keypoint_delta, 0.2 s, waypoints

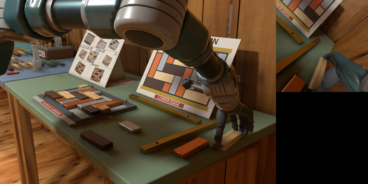R 254 364 747, 3 100 3, 67 -4 74, 96, tips 15 -17 120, 21 109 123, 4 110 124, -12 102 121, -27 99 105. Base. Camera 1232, 0 29 96, 100 2 0

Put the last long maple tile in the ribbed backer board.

R479500474497499501499501499t499505501i500491503m501496500r500501500l500502499 B501500500
